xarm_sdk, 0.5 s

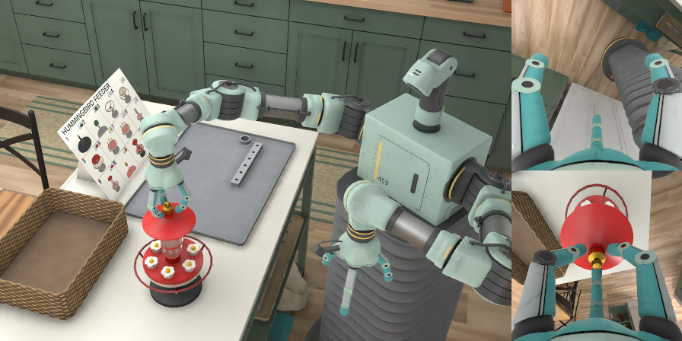R 599 -339 309, 0 0 -100, 25 97 0, 37, tips 0 -26 146, 23 13 147, -23 13 146. L 429 142 324, 0 0 -100, 0 -100 0, 142, tips 0 82 147, 71 -41 147, -71 -41 147. Base. Camera 1185 680 1362, -51 -59 -63, -76 65 1
right.set_servo_cartesian([598.9, -339.3, 309.1, -179.9, -0.2, 165.8])
right.set_gripper_position(221)
right.move_thumb(0.0, -26.4, 146.3)
right.move_index(23.1, 13.2, 146.6)
right.move_middle(-22.7, 13.3, 146.3)
left.set_servo_cartesian([428.7, 142.4, 324.0, -179.9, 0.1, 0.0])
left.set_gripper_position(850)
left.move_thumb(0.0, 82.0, 146.6)
left.move_index(71.1, -41.0, 146.5)
left.move_middle(-71.1, -41.0, 146.5)
base.move(0.0, 0.0, 0.0)

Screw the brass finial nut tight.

right.set_servo_cartesian([598.9, -339.1, 309.0, -180.2, 0.0, 235.9])
right.set_gripper_position(229)
right.move_thumb(0.0, -27.2, 146.9)
right.move_index(23.4, 13.5, 146.4)
right.move_middle(-23.2, 13.5, 146.1)
left.set_servo_cartesian([428.6, 142.5, 324.0, -180.0, 0.1, 0.0])
